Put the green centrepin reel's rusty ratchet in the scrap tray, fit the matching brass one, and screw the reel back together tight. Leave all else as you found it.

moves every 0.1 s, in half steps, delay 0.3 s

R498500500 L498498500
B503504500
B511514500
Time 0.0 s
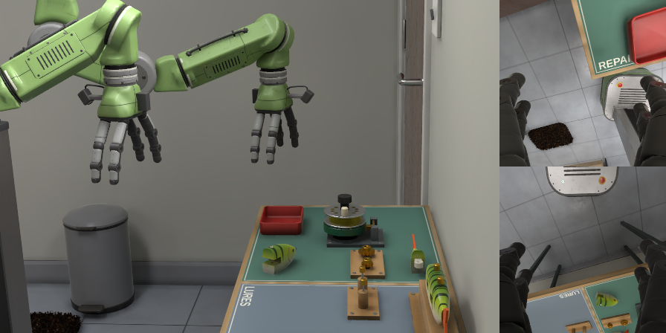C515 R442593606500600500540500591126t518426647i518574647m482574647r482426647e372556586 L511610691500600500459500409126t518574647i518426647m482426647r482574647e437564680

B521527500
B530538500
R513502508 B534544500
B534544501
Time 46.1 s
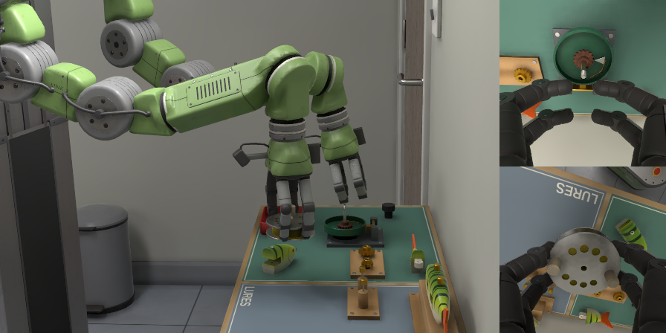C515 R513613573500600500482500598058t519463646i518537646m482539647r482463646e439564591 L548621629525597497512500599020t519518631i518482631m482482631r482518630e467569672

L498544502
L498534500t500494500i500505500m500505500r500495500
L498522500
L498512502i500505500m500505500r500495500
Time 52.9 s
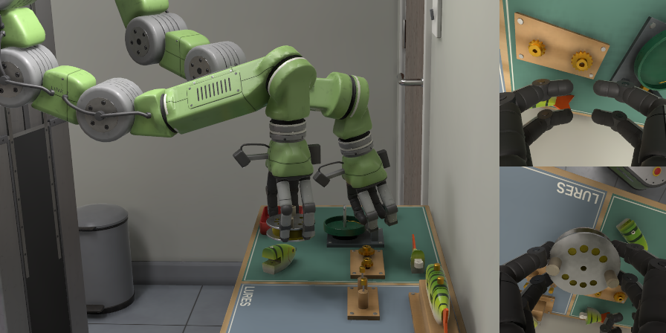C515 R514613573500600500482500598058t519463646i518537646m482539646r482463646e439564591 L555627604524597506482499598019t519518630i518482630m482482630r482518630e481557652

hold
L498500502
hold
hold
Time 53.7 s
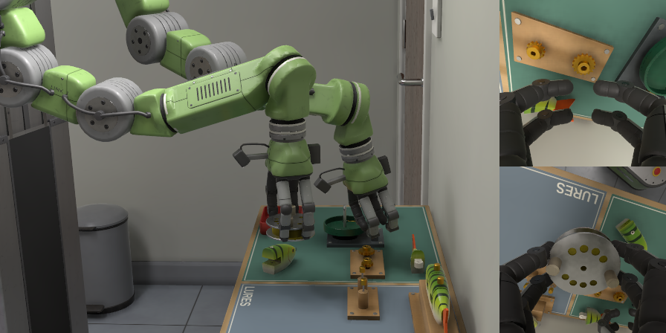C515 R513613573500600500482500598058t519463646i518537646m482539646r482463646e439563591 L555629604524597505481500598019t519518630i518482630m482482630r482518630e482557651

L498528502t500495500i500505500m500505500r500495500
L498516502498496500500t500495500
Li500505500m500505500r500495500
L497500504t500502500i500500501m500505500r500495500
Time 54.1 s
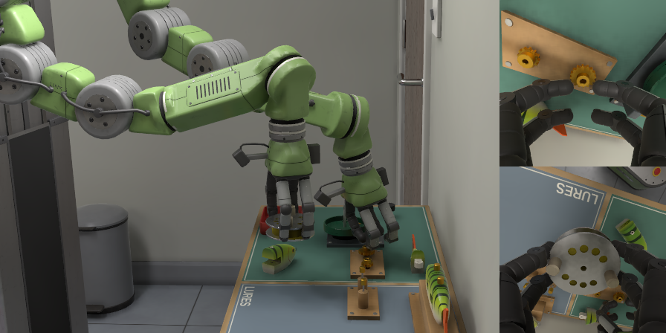C515 R513613573500600500482500598058t519463646i518537646m482539646r482463646e439563591 L554635604524597507473499596017t519516630i518483630m482482630r482517630e483556650

Li500499500m500505500r500495500
Lm500505500r500495500
Lm500505500r500495500
Lm500505500r500495500
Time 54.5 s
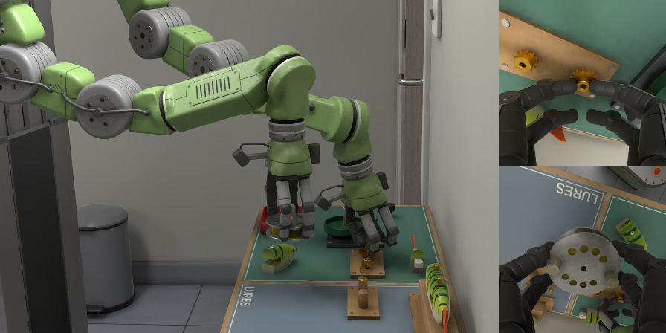C515 R513613573500600500482500598058t519463646i518537646m482539646r482463646e439563591 L554636604523597507472500596013t519515630i518486631m482489630r482510631e483556650

Lt500498500i500502499m500501499r500498499
L498498502t500495499i500506498m500504497r500496497
Li500505498
Li500505499
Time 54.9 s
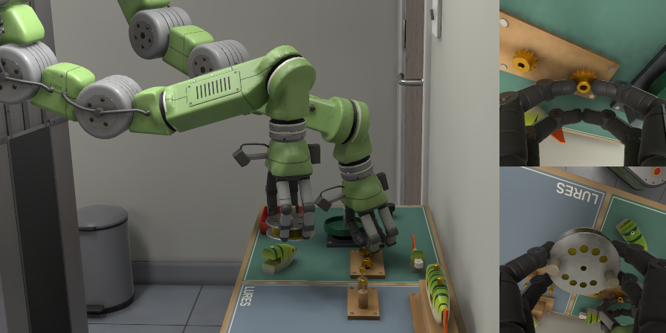C515 R513613573500600500482500598058t519463646i518537646m482539646r482463646e439563591 L554637604523597507472500596013t519515630i518486630m482493631r482506631e483556650

L498496502r500496498
L498486502i500505498
L497474506500502498500
L495456519500508498500
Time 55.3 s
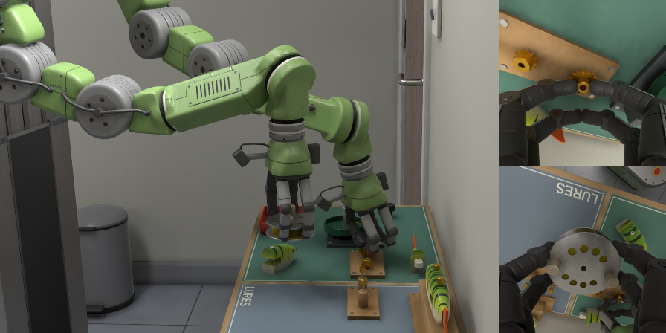C515 R513613573500600500482500598058t519463646i518537646m482539646r482463646e439563591 L554636604523597507472500596010t519513630i518487630m482493630r482506630e483556650

L487444540500518500500t500496498i500505497m500505498r500495498
L481438568500530500500i500506497
L475440591500540500500i500507497m500506497r500494497
L472448597502542500500t500495497i500508496m500507496r500493496
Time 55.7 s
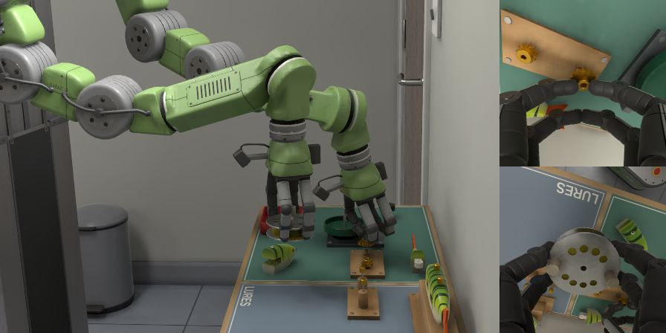C515 R513613573500600500482500598058t519463646i518537646m482539646r482463646e439563591 L554630606525597506476500597009t519513630i518488630m482493630r482506630e481557652

L476458587502538500500t500494497i500509496m500508496r500492496
L484480560502526502500i500510495m500509495r500491495
L491498533502514502500
L496504513502506500500t500493496i500510494
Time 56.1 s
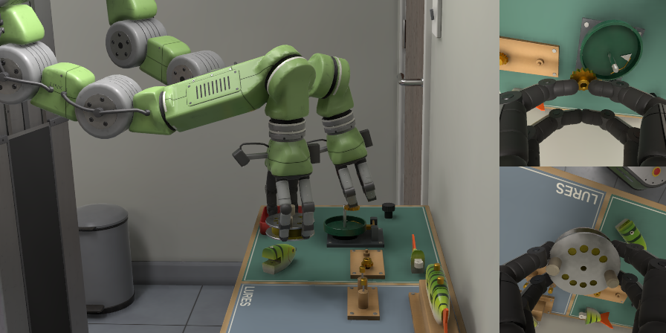C515 R513613573500600500482500598058t519463646i518537646m482539646r482463646e439563591 L549618625526597498505500600009t519513631i518488631m482494630r482505630e469564669

hold
hold
hold
L496502501
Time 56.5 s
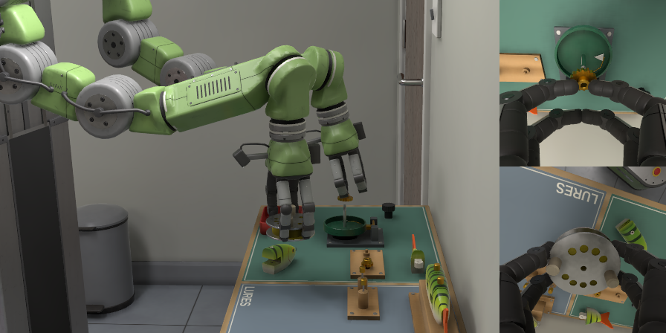C515 R513613573500600500482500598058t519463646i518537646m482539646r482463646e439563591 L548618629525597497512500599009t519513631i518488631m482494630r482505630e467566672

L496508501
L496516501
L498520502
L498528502
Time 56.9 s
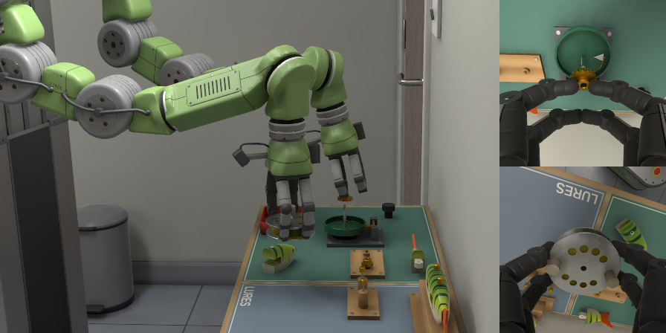C515 R513613573500600500482500598058t519463646i518537646m482539646r482463646e439563591 L548619629525597497512500599009t519513631i518488631m482494630r482505630e467566672

L498534502
L498542500
L498544500t500495497i500508496m500507496r500493496
L498534502t500498499i500503499m500503499r500498499
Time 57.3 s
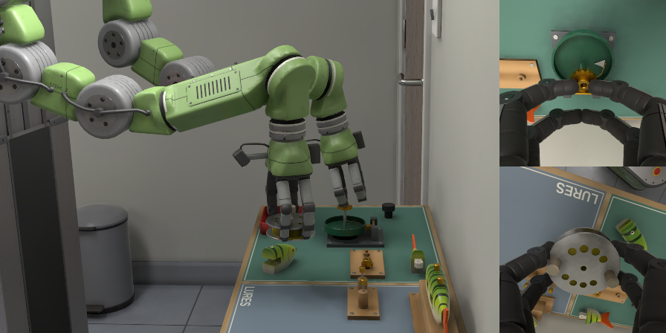C515 R513613573500600500482500598058t519463646i518537646m482539646r482463646e439563591 L547625629525597497512500599009t519513631i518488631m482494630r482505630e466567672

L498520502t500501500i500499500m500499500r500501500
L498508502t500502500i500498500
Lt500503500i500497500m500498500r500502500
Lt500504500i500496500m500495500r500505500
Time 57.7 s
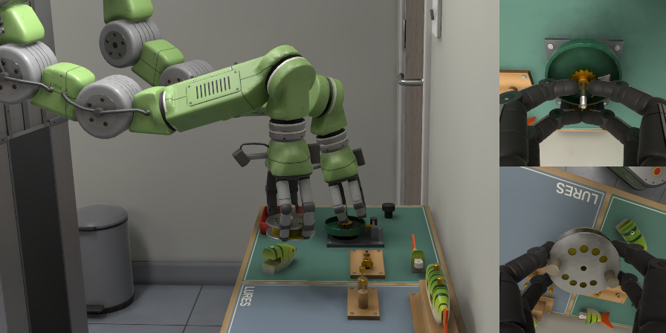C515 R513613573500600500482500598058t519463646i518537646m482539646r482463646e439563591 L547632629525597498512500599009t519513631i518488631m482493630r482506631e466569672

Lt500505500i500495500m500491500r500510500
Lt500502500i500497500r500509500
Lm500494500
L500496500
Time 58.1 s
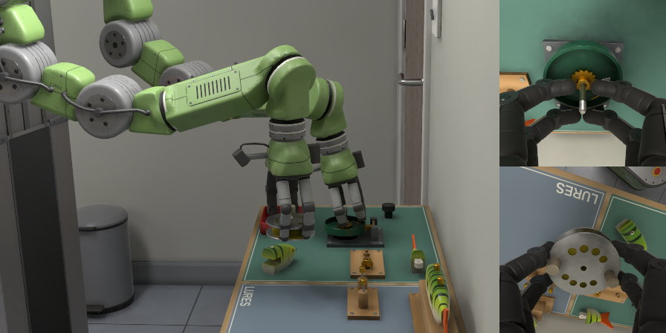C515 R513613573500600500482500598058t519463646i518537646m482539646r482463646e439563591 L547632629525597497512500599016t519516631i518485631m482490630r482510631e466569672

L500484500
L500466502
L501446506500496502500
R499498504 L508438515500486502500t500502500i500498500m500498500r500502500
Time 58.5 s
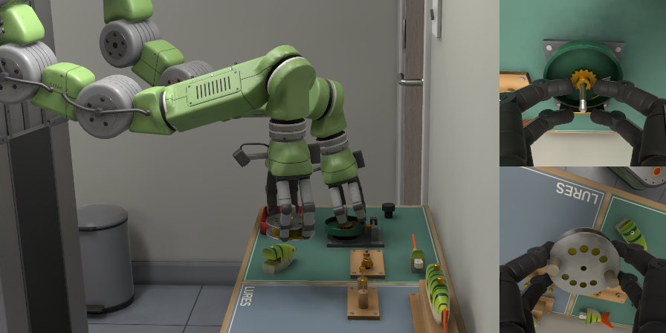C515 R513613573500600500482500598058t519463646i518537646m482539646r482463646e439563591 L548631629525597497512500599019t519518631i518482631m482483630r482517631e466569672

R507500519 L528458541499460506500t500505500i500495500m500495500r500506500
R518502541 L550490569498434510500m500495500
R536504575 L564514589498412514500
R550506601 L571526601495402515500
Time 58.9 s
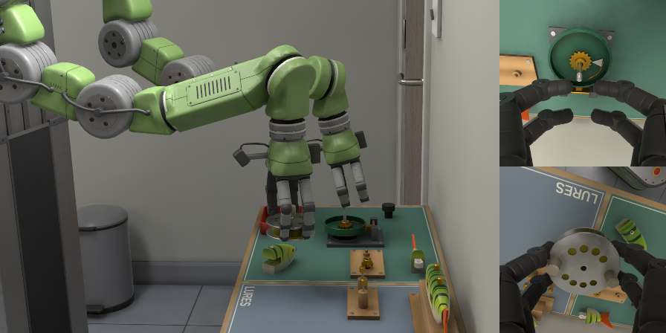C515 R514613574500600500482500598058t519463646i518537646m482539646r482463646e440563591 L550621633524597500499500600023t519520631i518480631m482481631r482519631e469565672

R558506615 L570532605492398513500
R558506619 L563532597490404511500
R556504618 L546522576493424507500
R554504618 L530512551495448503500
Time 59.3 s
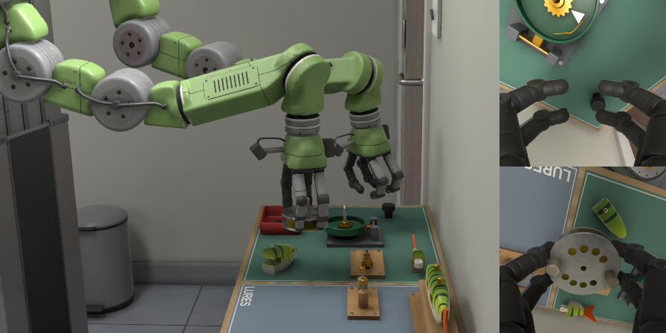C515 R524614592499600500482500598058t519463646i518537646m482539646r482463646e447560597 L564626652510599508438500578029t519523631i518477631m482477631r482523631e485558674

R554504614 L512504524498474500500
R553504610 L501500506
R541502586 L496498497500498498500
R527502559 L496498497
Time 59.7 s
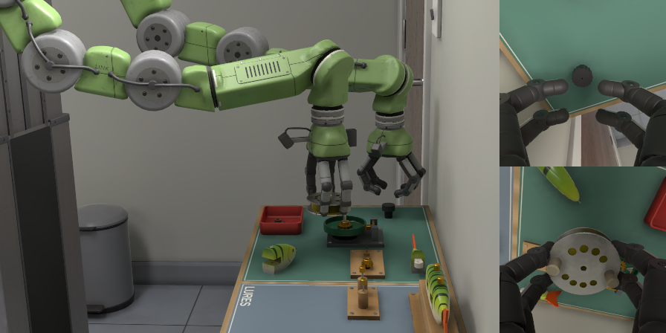C515 R536616616499600499482500598058t519463646i518537646m482539646r482463646e459552608 L572630664503600506412499548029t519523631i518477631m482477631r482523631e495553677

R512500526
R503498507e508490503 Le504506501
R496498497
hold
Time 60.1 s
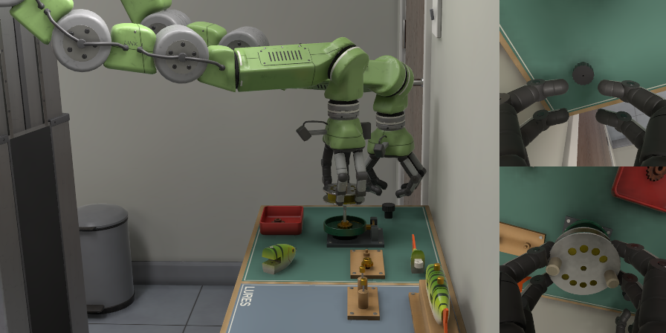C515 R543617630499600500482500598058t519463646i518537646m482539646r482463646e467545614 L572630664503600506412500547029t519523631i518477631m482477631r482523631e495553677

Rm500481497r500517497 L496498499
R496500499t500511498i500483497m500482497r500516497 L498508500
R494506497 L498518500
R494512497t500510498i500484497m500483497r500515497 L498530500
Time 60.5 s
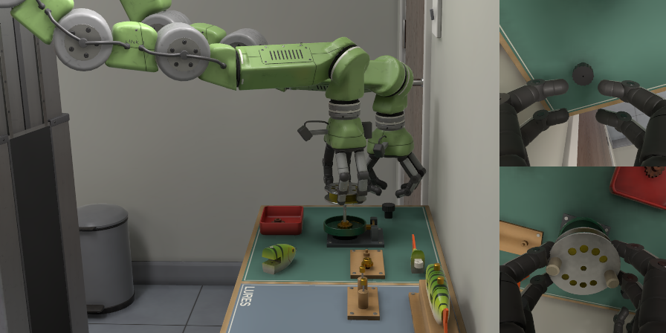C515 R543617630500600500482500598058t519463646i518537646m482539646r482463646e467544615 L571630664503600506412500547029t519523631i518477631m482477631r482523631e495554677

R492516497i500485497 L496534499t500495500i500503500m500503500r500497500
R494518497 L496528499t500493500i500506500m500505500r500495500
R494524497r500514498 L496516499m500505500r500495500
R496530497 L496506499t500502500i500500499m500505500r500495500
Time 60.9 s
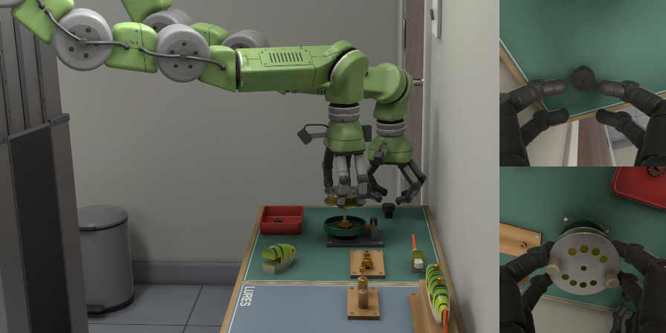C515 R543619630500600500482500598058t519463646i518537646m482539647r482463646e467545615 L572635664503600506412500547029t519522631i518477631m482477631r482523631e496555677

R496534499t499509499i500486498m500484498 Li500500499m500505500r500495500
R496528499t499504500i500492499m500490499r500508499 Lm500505500r500495500
R496516499t499495500i500503500m500501500r500497500 Lm500505500r500495500
Rt500489500i500511500m500509500r500489500 Lm500505500r500495500
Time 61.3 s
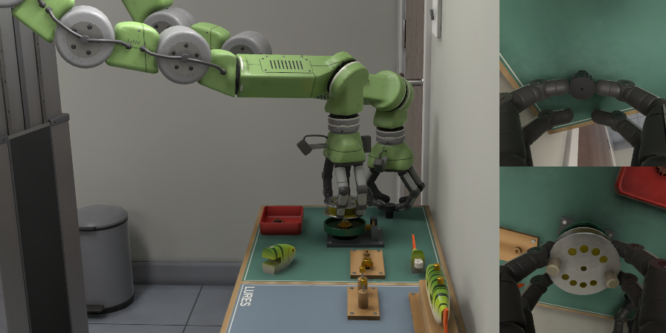C515 R543625630500600500482500598058t519464646i518537646m482539647r482463646e468545615 L572638664503600506412500547024t519519631i518479631m482483631r482517631e496555677

Rt500489500i500512500m500511500r500487500 Lm500505500r500495500
Rt500492500 Lm500505500r500495500
Rt500497500i500504500m500504500r500496500 Lm500505500r500495500
Lt500498500m500503500r500497500
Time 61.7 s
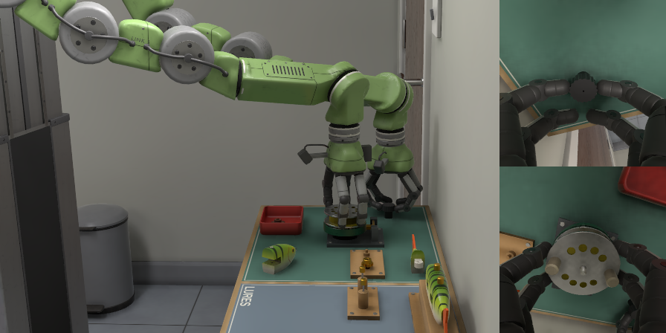C515 R543628630500600500482500598072t519456646i518543646m482543647r482457647e469545615 L572639664503600506412500547025t519521631i518479631m482489631r482511631e496556677

Lt500494498i500505498m500503497r500496497
Lt500491497i500510496m500507495r500492495
Lt500491496i500512495m500510494r500490493
Li500512495m500509495
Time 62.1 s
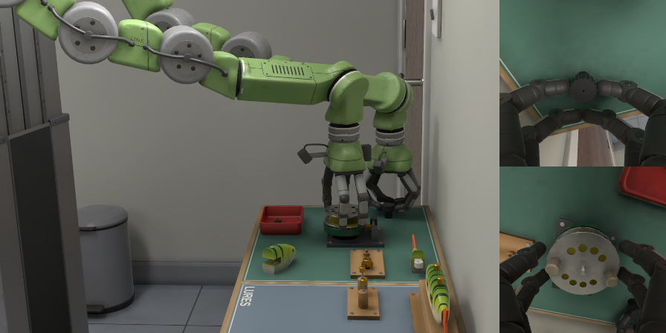C515 R543628630500600500482500598082t519451646i518549646m482549647r482451647e469545615 L571639664503600506412500547025t519520631i518479631m482493631r482507631e496556677

R492496497 L496496499t500492496i500513495m500509495
Lr500491495
Li500512495
hold
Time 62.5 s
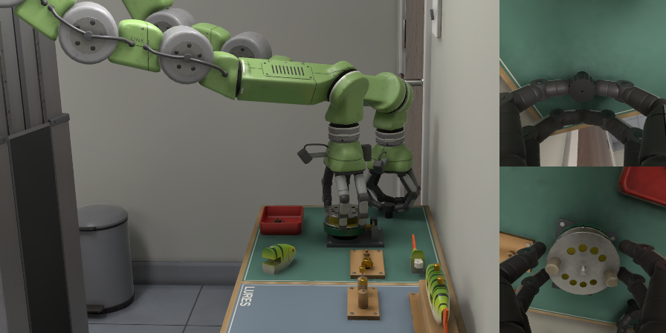C515 R543628630500600500482500598082t519451646i518549646m482549647r482451647e469545615 L571639664503600506412500547021t519517631i518481630m482495629r482506630e496556677

hold
R496482499t500498500i500502500m500502500r500498500
R494466497 L496496497
R485444490 L494486497500498500500
R470434475e464526482 L491474494500492500500
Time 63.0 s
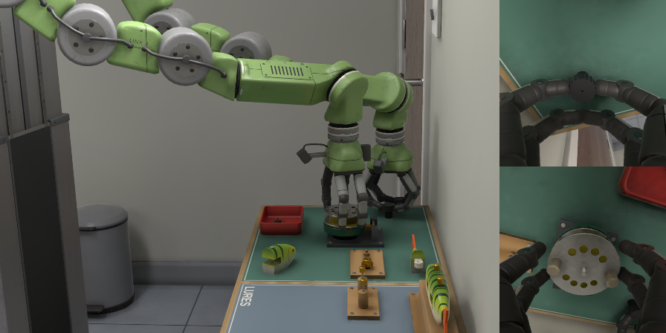C515 R542628629500600500482500598083t519451646i518549646m482549647r482451647e468546615 L571639664503600506412500547021t519517631i518481630m482495629r482506630e496556677

R443440450 L480460487500472500500
R421454426 L464452474500448500500
R407466414 L446450459500424500500
R405466412 L437452449500408500500
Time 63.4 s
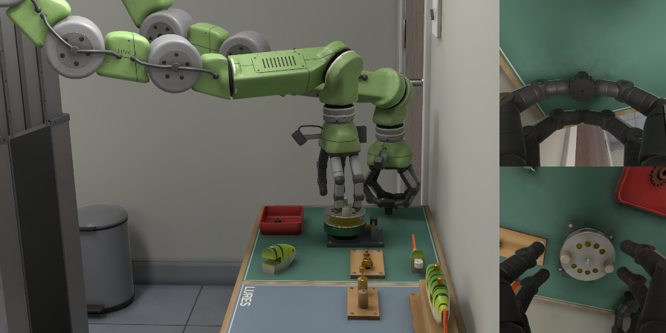C515 R539617626501600500482500598086t519449646i518551646m482551647r482449647e464549613 L571635663503600506410500543021t519517631i518481630m482495629r482506630e495555677

R405470412e455516477 L434456445500398502500e466488482
R411472415 L435458441500396502500
R428478434 L435458437500396502500
R449486453e472506487 L436458435500396502500e471480481
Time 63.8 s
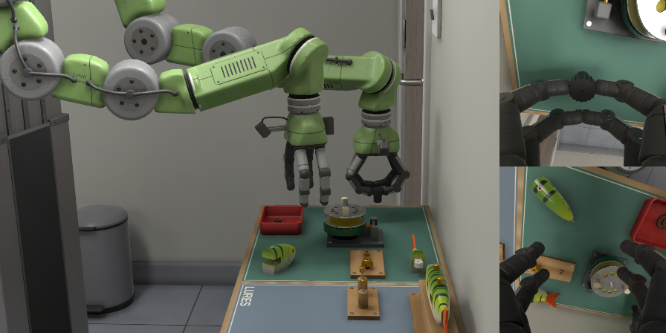C515 R521609610501600500482500598086t519449646i518551646m482551647r482449647e446558605 L560626655500600507401501489021t519517631i518481630m482495629r482506630e488553675

R474490475 L440454433500398502500
L444460434500400502500e477490482
L453474442500412502500e480496485
Re504500501 L463494453500430502500e486496488
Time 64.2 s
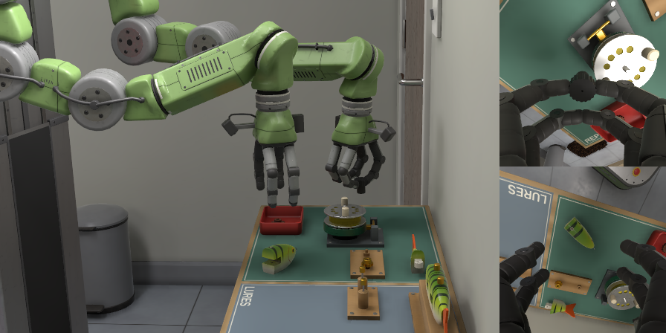C515 R508605597501600500482500598086t519449646i518551646m482551647r482449647e433562600 L546616640495600504440500420021t519517631i518481630m482495629r482506630e479548671

L478510472500458500500
L488520488500482500500
L494516497
hold
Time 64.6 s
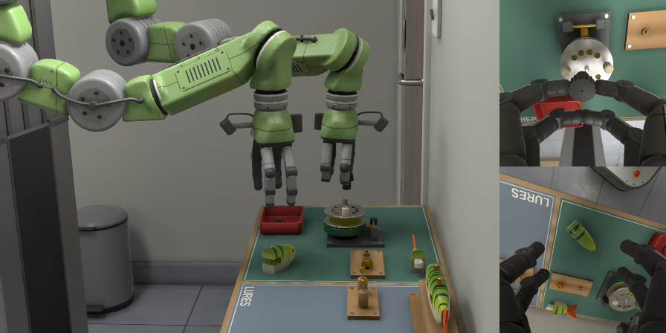C515 R508605597500600500482500598086t519449646i518551646m482551647r482449647e433562600 L539613631493600501483500401021t519517631i518481630m482495629r482506630e476548669

hold
hold
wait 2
R500500502 L500498502
hold
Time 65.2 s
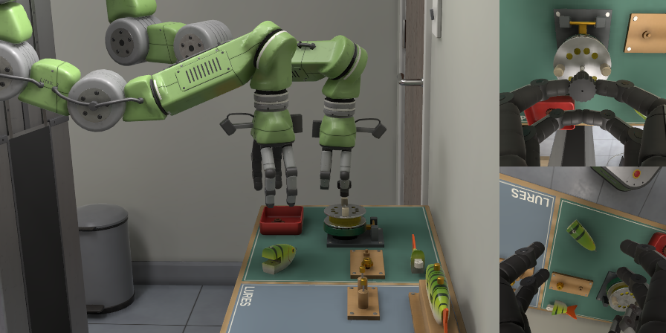C515 R508605597500600500482500598086t519449646i518551646m482551647r482449647e433562600 L538616630493600501487500401021t519517631i518481630m482495629r482506630e475548668

R500500500 L500500502
R498500500
hold
hold
L498502500
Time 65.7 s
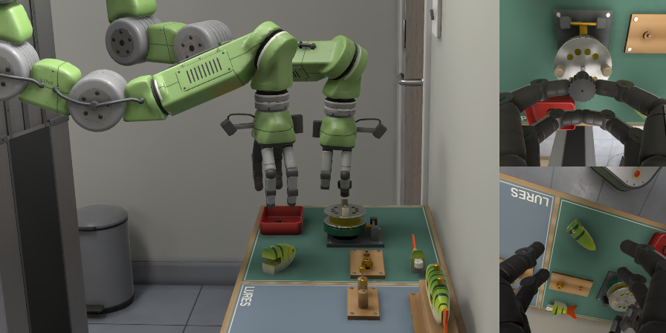C515 R508606597500600500482500598086t519449646i518551646m482551647r482449647e433562600 L538616631493600501486500401021t519517631i518481630m482495629r482506630e475548668

L498508500
L498514500
L498518498
L498518500
L498516500
